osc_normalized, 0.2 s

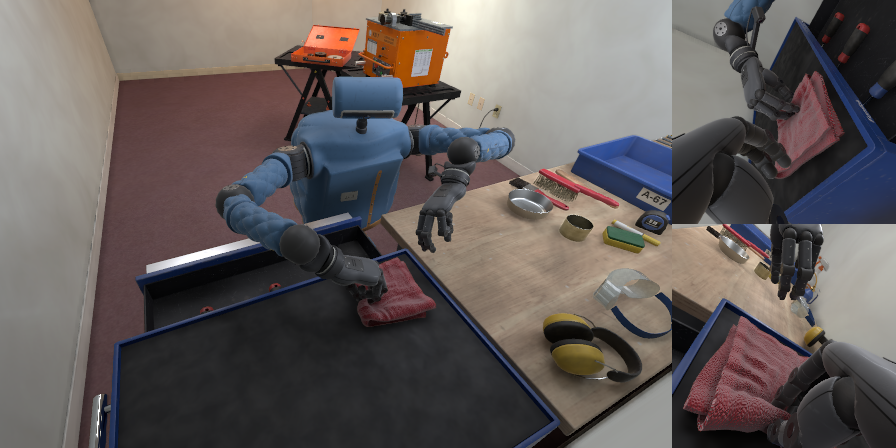R 665 -265 136, 9 16 -98, 30 94 18, 5, tips 16 35 124, 24 57 125, 6 57 124, -13 41 59. L 629 -53 191, 47 -2 -88, -23 96 -14, 60, tips 17 -8 124, 27 -85 125, 6 -85 124, -13 -40 67. Camera 1043 -533 715, -69 34 -64, 42 91 3

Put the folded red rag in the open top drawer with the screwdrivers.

[0.039, -0.184, 0.030, 0.006, 0.000, 0.015, 1.00, 0.000, 0.000, 0.000, 0.000, 0.000, 0.000, 0.000, 0.000, 0.000, 0.000, 0.006, -0.009, 0.001, -0.003, -0.001, 0.000, 0.000, 0.000, -0.25, 0.000, 0.000, 0.000, 0.000, 0.000, 0.000, 0.000, 0.000, 0.000, 0.000, 0.000, 0.000]
